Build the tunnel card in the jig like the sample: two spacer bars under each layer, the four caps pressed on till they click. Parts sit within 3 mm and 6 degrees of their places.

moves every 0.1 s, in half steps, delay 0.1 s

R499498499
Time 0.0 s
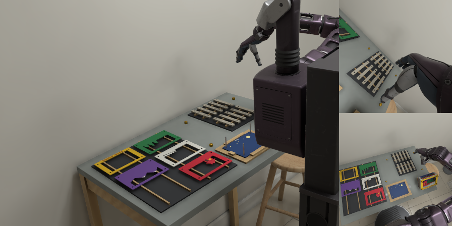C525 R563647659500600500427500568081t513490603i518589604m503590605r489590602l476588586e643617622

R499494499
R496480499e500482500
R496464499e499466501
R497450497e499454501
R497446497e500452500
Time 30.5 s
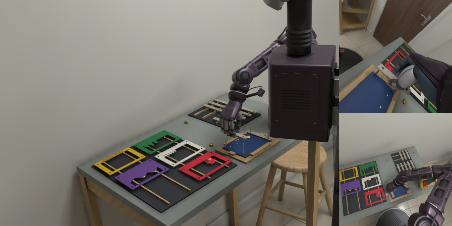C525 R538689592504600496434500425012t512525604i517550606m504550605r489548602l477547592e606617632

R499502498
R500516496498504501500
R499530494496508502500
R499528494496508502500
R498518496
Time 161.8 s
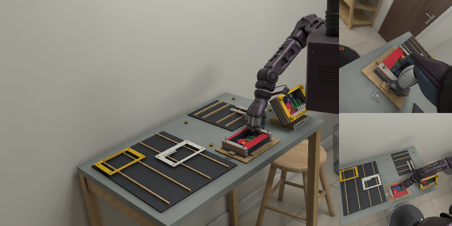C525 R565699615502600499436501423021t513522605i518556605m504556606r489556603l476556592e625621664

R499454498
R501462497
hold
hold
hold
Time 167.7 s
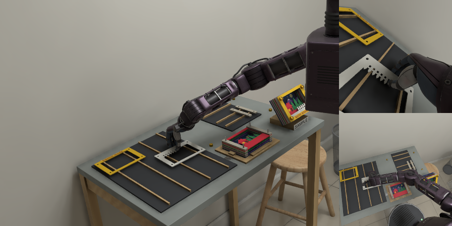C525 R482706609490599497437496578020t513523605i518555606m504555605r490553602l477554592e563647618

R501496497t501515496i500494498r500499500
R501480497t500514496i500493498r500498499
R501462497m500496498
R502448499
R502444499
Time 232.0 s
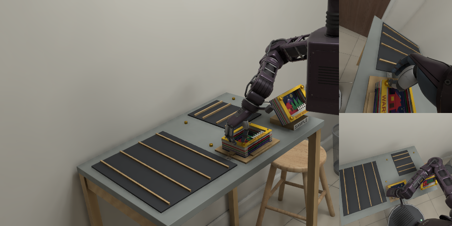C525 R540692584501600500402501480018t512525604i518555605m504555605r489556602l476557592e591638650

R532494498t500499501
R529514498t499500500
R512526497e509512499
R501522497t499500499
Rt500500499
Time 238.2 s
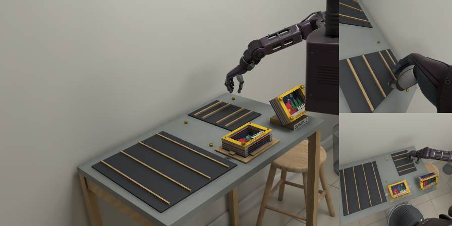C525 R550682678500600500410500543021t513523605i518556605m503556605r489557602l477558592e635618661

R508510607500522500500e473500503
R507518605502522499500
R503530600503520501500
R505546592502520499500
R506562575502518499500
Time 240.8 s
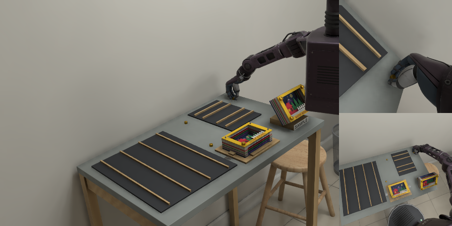C525 R553708716500600500427500568011t513526605i518550606m503550605r489552602l476552592e613635658

Rt500504499i500498500m500499500r501493500l501494500
Rt501509497i500497498m500499499r501493500
Rt501513495i499495497m500498498
Rt501515495i499494497m501497498r500497500l500499500
Rm501496498
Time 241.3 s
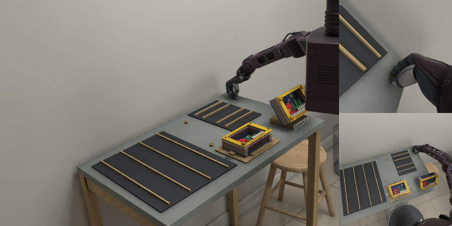C525 R553708716500600500427500568006t513529605i518547605m503548605r490543602l477544592e613635658

Ri500493498m501495498
hold
hold
R498496494500498500500
R496476479500494500500
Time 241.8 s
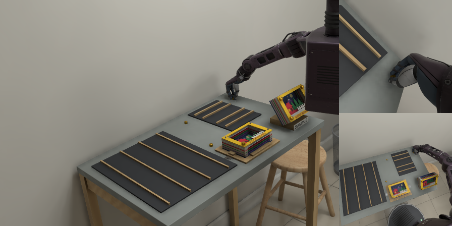C525 R553708716500600500427500568006t513529605i518547605m504549605r490542602l477544592e613635658

R493454459500490500500t501510497i499495498e538452518
R489452428500484500500t500509497m500495498
R484462403500480500500t501510497
R481470391500478500500t501512496i499494497
R481478386500476500500m500494498
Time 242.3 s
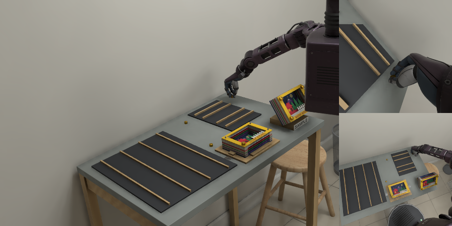C525 R550700703500600500420500560006t513530605i518547605m503549606r490542602l477544592e622625661

R480484389499474498500
R480486389499472498500
R480486389498472501500t500512496
R479488387498472501500e496496501
R479488387499472498500
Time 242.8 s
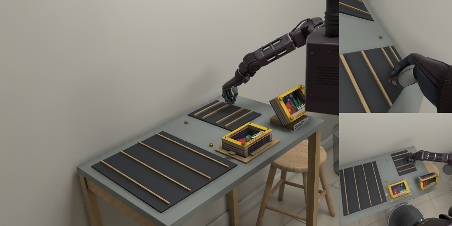C525 R545695674500600501408500539005t513530605i517547605m503549606r490542602l477544592e627624661

R479488387499472498500
R478488390500472500500
R478488390500472500500
R480488389498472501500t500510497i500495499m501495497
R479488387498472501500t500511497i500494499m501494497e455504496
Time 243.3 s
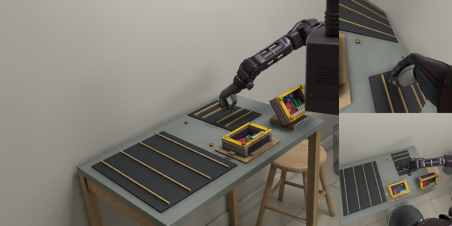C525 R539692645500600501401500515005t513530605i517547605m503549606r490542602l477544592e622625661

R478490390500474500500t499510497
R479490392499476498500t499511496
R480494389499476498500t499510497i499495498
R479496392500476500500t500508497i499496498m500495497
R481504405500480500500e436514479
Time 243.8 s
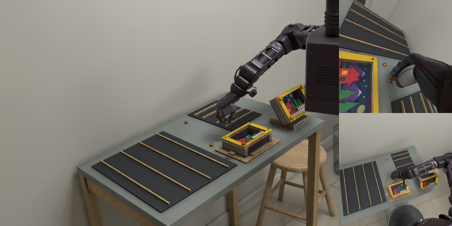C525 R534690616500600500400500492005t512530605i518546606m503549606r490542602l477544592e607628659

R488510427498486501500
R493508457498492501500
hold
hold
hold
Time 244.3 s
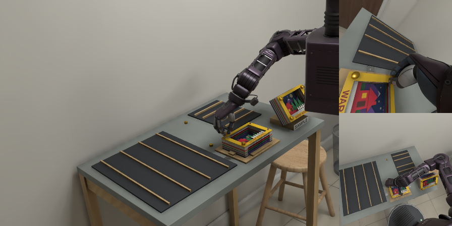C525 R530691600500600500402500480006t513529604i517546605m503548605r490542602l477544592e596631655

R499502498
R499506496
R499510496
R501512497503500501500
R499510498
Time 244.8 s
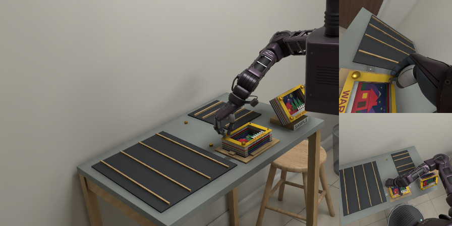C525 R530693600500600500402500480006t513529604i517546605m503548605r490542602l477544592e596632655

hold
hold
hold
Rt499504499i500498499m501498499
Rt500499500i500499500m500499500
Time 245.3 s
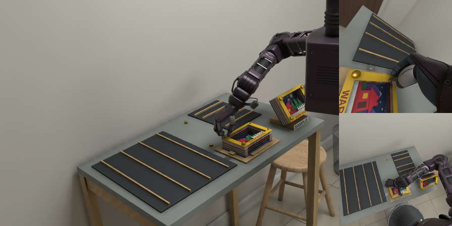C525 R530694600500600501402500480006t513529604i517546605m503548605r490542602l477544592e596633654

Rt500498500i500502500m500502500r500502500l500502500
Rt500496500i500504500m499504500r500505500l500505500
Rt500495500i500508500m500507500r500513500l500511500
Rt500497500i500507500m500505500r500510500
Rm501503500r500508500l500507500
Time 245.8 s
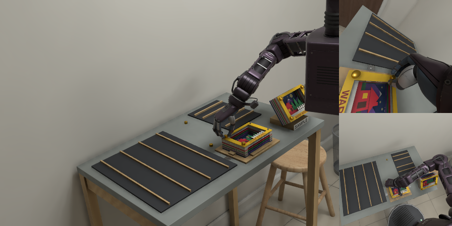C525 R530694600500600501402500480017t512524605i517553605m502554605r490550602l477551592e596633654

Rl500504500
R501492497
R501480497
R492478498
R474486500499500498500
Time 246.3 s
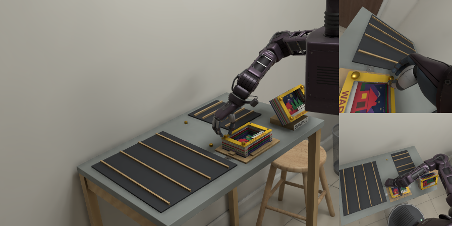C525 R530691600500600501402500480020t512523605i517555605m503555605r490555602l477557592e596632655

R469492501
R482496498498500501500
hold
R502500499
hold
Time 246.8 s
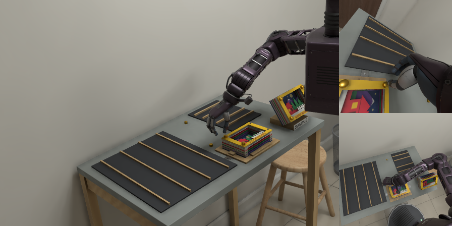C525 R526690601500600499402500480020t512523605i517555605m503555605r490555602l477557592e593630654

R501512497
R501534497502500499500
R502538499
R503530501t500501500
hold
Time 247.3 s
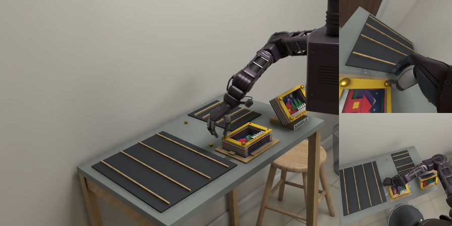C525 R526692600499600500402499480019t512524604i517555605m503555605r490555602l477557592e593632653

hold
R498508501t501499501
R503490501t501499501e506490506
R517488501t501498501e515490509
R532494498e527498511
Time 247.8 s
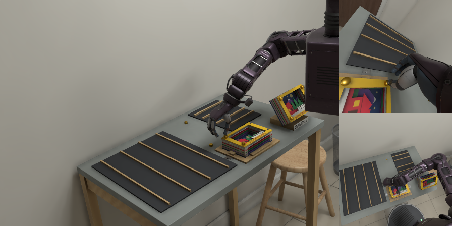C525 R526691601501600500402501480019t513524604i517555605m503555605r490555602l477557592e593631653

R529512498501500502500e520510506
R512524497
R501520497t499500500
hold
hold
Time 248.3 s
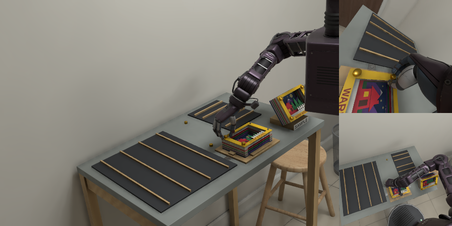C525 R531695601500600500402500480020t513523605i517555605m503555605r490555602l477557592e597633654

hold
Rt500506500i500495500m500495500r500495500l500495500
hold
Rt500506500i500495500m500495500r500495500l500494500
Rt500505500i500495500m500495500r500495500l500494500
Rt500505500i500499500m500501500r500495500l500494500
Rt500503499i500498499m500499499r500496500
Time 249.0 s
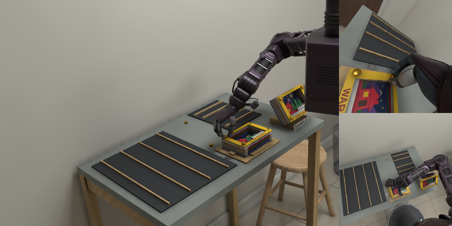C525 R531694601500600501402500480009t512529605i518551606m503551606r490549602l476550592e597633654

Rt501507497i500496498m500498499
Rt501510496i500493498m500496499
Rt501508497i500495498r500499500
hold
Rt500507498
Ri499495499
hold
R501498497
R499494498
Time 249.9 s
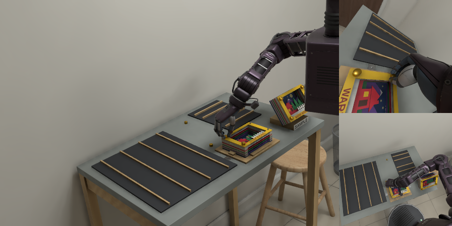C525 R531694601500600500402500480007t513531604i518550605m503550605r490545602l477546592e597633654

R499492498
hold
Rt500509497m501497498
Rt501510496i500495498
Rt501512496i500494498m501496498
hold
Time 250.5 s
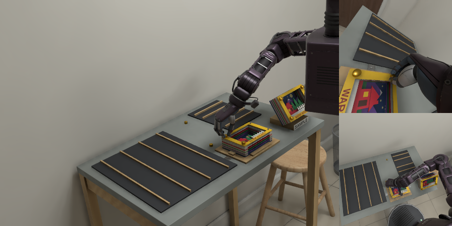C525 R531694601500600501402500480006t513531604i518549605m504550605r490545602l477546592e597632655

R501502497
R501504497t500511496
Rt500509497i499495498
Rt500507498i499496499m500496499
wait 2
Ri500495498
Rt500504499i500497499m500498499
Rt500501500i500501500m500501500
Rt500498500i500503500m500502500r500502500l500502500
Rt500496500i500504500m500504500r500505500l500505500
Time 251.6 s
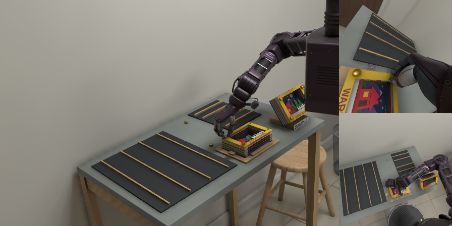C525 R531694601500600500402500480009t513530605i518551606m504551606r490545602l477546592e597633654

Rt500492500i500506500m500507500r500508500l500510500
Ri500504500m500505500r500509500
Rt500496500m500501500r500507500l500507500
hold
R498488501
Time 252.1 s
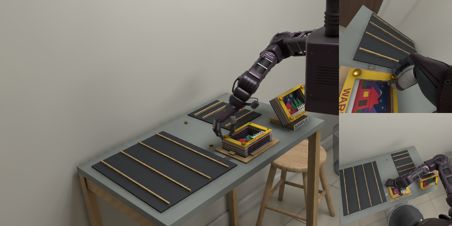C525 R531694601500600501402500480021t513522605i518556606m504557606r490555602l476557592e597633654

R493468504500498500500
R478460517500496500500
R455472534500494500500
R443500544500492500500
R445532543500490500500
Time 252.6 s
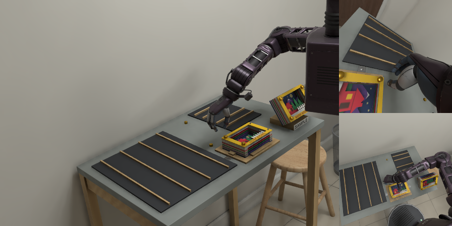C525 R524688606500600500403500477021t513522605i518556606m504556606r490556602l476558592e596627655

R460554531500490500500e478510488
R479564516500492500500e482520488
R493552504
R500524500501498502500
hold
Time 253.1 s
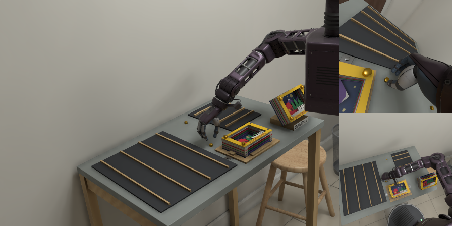C525 R517701612500600500404500471021t513522605i518556606m504556606r490556602l476558592e591630653

R501498497
hold
R499508496
R499524496
R501534497
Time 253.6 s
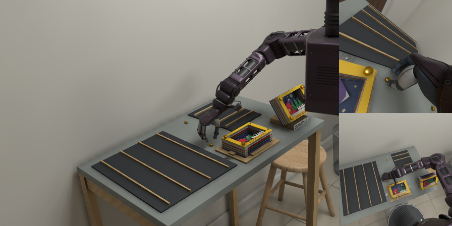C525 R517702612500600500405500470021t513522605i518556606m504556606r490556602l476558592e591631652

R501532497
R501524497
R501510497500500500500
hold
hold
Rt500506500i500494500m500494500r500495500l500494500
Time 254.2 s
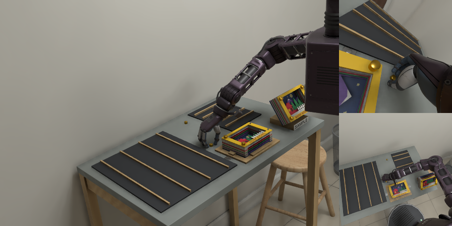C525 R517708612500600500405500470021t512522605i518556605m504556606r490556602l476558592e590635651

hold
Rt500506500i500494500m500494500r500495500l501494500
Rt500506500i500494500m500494500r500495500l501494500
Rt500507500i500494500m500494500r500495500l500494500
Rt500502499i500493499m500499499r500495500l500494500
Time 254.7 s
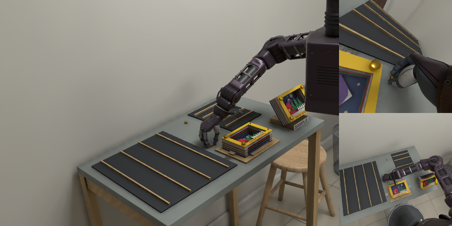C525 R517708612500600500405500470009t512527606i518548606m503549606r490549602l477549592e590635651

Rt500506498i500498499m500498499r500492500l500494500
Rt501511496i499497498m500497498r500494500
Rt502516495i499496498m500495498
Rt502516495i499494498
Rt501514496m500494498
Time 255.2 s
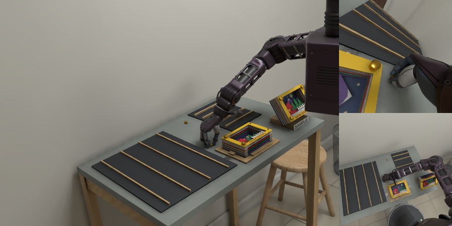C525 R517708612500600500405500470006t513529605i518547605m503548606r490541602l477542592e590635651

Rt500513496
hold
hold
R502498499
R503474498500498500500
R508444497500494500500t499511496m501494497
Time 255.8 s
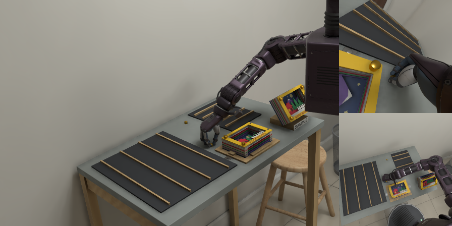C525 R517708612500600500405500470005t513530605i517547606m502548606r490541602l477542592e590635651

R527424497500488500500t498509497i500495498
R550424496500484500500e539438530
R572438493500480500500t499510497i500495498
R586456492499480498500t500512496i500495498
R594474491499480498500t500513496i499494498m501493497
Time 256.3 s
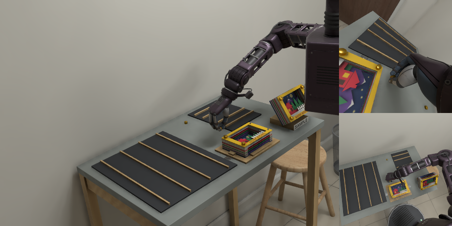C525 R529690611499600500409499458005t512529605i518546605m503548606r490541602l477542592e599623657

R600486492500478500500i499495498
R602494491500478500500
R602500491499480498500
R602504491501480497500
R599508490502480499500
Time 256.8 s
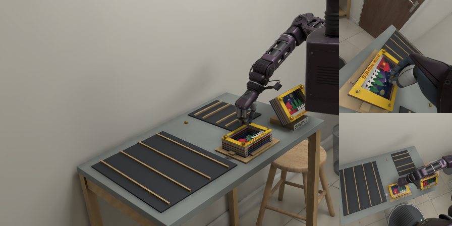C525 R555688610499600500418499442005t512530605i518546605m503549606r490541602l477542592e620619662

R583514491500484500500
R561518494499490498500e549500494
R533514495499494498500t500511497i500496499e521498496
Rt500509497i500497499m501493497
hold
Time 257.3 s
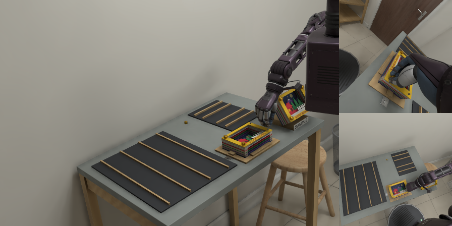C525 R572691609499600500425499434005t512529605i518546605m503549606r490541602l477542592e635619661

hold
R499504498501500497500
R498508497
R499512496
R499512496
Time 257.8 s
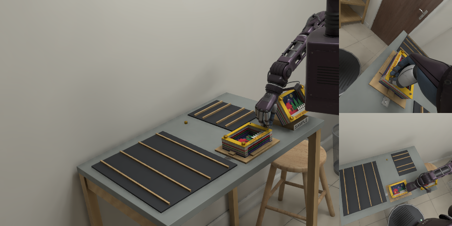C525 R571692608501600500425501434005t512529605i518546605m503549606r490541602l477542592e634619661

R499508498
R499504498
hold
hold
Rt500507498m500495497
Rt500502499i500499499m500498499
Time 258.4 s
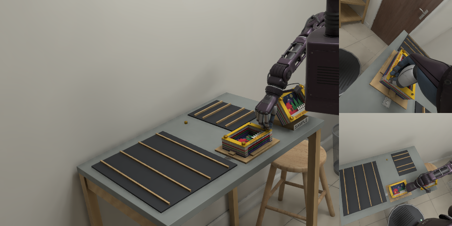C525 R571694608501600500425500434005t512529605i518546605m503549606r490541602l477542592e634620661

Rt500499500i500501500m500501500r500501500l500501500
Rt500497500i500504500m500503500r500504500l500504500
Rt500495500i500505500m500505500r500506500l500505500
Rt500494500i500509500m500507499r500513501l500512500
Rt500497499i500506500m500504499r500510500l500509500
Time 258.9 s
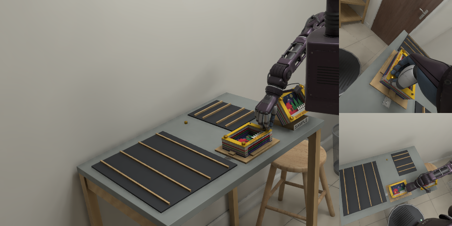C525 R571694608501600500425501434014t512525605i518550605m503553606r490546602l477546592e634620661

Rr500508500
R501498497t501501500l500505500
R499488498
R496478498l500502500
R483482489501500502500m500499500
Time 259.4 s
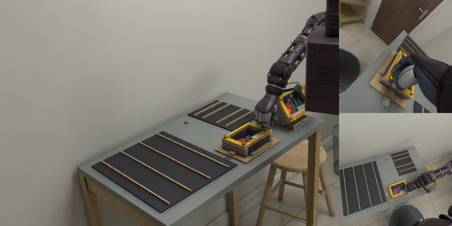C525 R571692608501600500425500434020t513523604i518555605m503556605r489556602l477557592e634619661

R472490483
R476496485
hold
hold
hold
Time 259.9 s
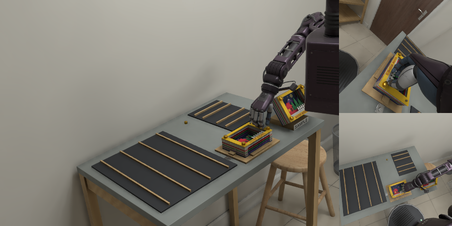C525 R567690606500600500425500434019t513524605i518555605m503555605r489556602l477557592e629619662

hold
R501522497
R501540497
R501532497
hold
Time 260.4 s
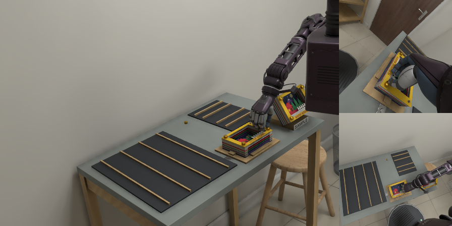C525 R567693605500600501425500434015t513528603i518555605m503555605r489556602l477557592e629621662

Rt499492502
Rt498488503
Rt497486503
Rt497485503i499501501
Rt497483503
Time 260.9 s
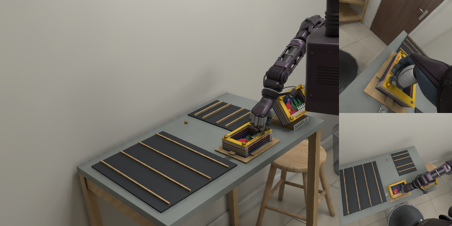C525 R567695605500600500425500434010t514532603i518555605m503555605r489556602l477557592e628622662

Rt497482503
Rt496481503
Rt496479503
R502492506t496479502
R503462508t496478502i500502501
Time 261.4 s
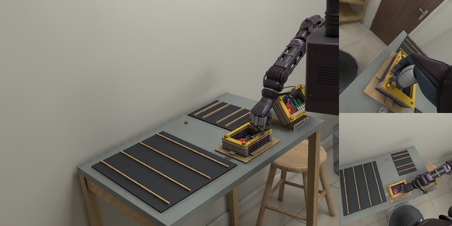C525 R567694605500600500425500434013t514529604i517554605m503555605r489556602l477557592e628622662

R503454505t496480501
R502470499t499498500i501501500
Rt502511499i500499499
Rt502513499i500499499
Rt502509499
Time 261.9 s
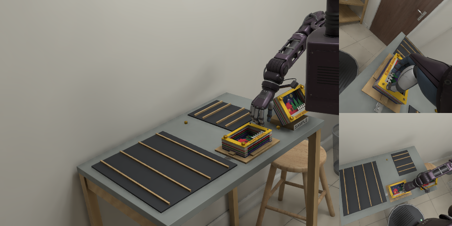C525 R567688606500600500425500434026t511517605i517555605m503555605r489556602l477557592e630619662

hold
hold
Rt500501500
hold
hold
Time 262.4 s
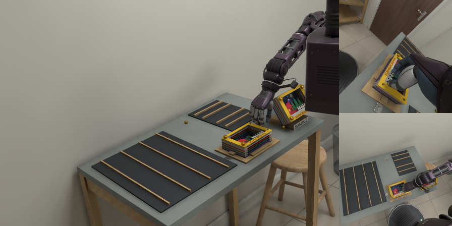C525 R567688606500600500425500434019t513523604i517555605m503555605r489556602l477557592e630619662

hold
R481488515500510500500t500499500i500501500m500501500r500501500l500501500
R459480532500520500500e491486501
R440488547500530500500e483486504
R430500553500536500500e469496501
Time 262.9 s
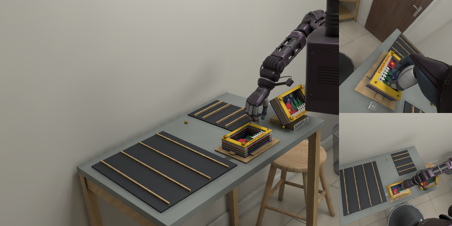C525 R562685611500600500419500441021t513522605i517556605m503556605r489557602l477558592e630617662

R427506557500538500500
R431510555501538502500
R434510553501538502500
R439510549501538502500
R439512549502540499500
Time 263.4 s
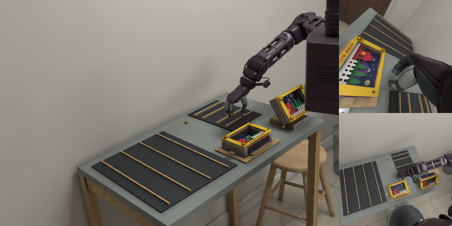C525 R544687625500600500404500472021t512522605i517556605m503556605r489557602l477558592e621618662

R439512549502540499500
R440512547501538502500
R441512545501538502500e460512493
R441512545501538502500
R440510547501538502500
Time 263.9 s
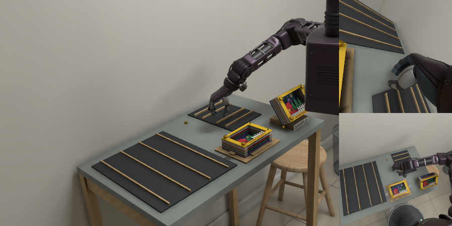C525 R528691639500600500400500507021t512522605i517556605m503556605r489557602l477558592e611622661

R440512547503538501500
R438512548502538499500
R439512549500538500500
R437514550501540502500e439514473
R432516554501540502500
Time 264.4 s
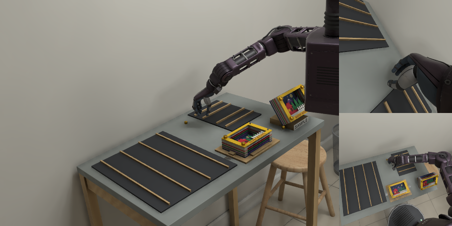C525 R512694652500600499409501541021t512522605i517556605m503556605r489557602l477558592e597627656

R431520555503538501500
R436526552503534501500
R443528544503530501500
R466520525501518502500
R488506508
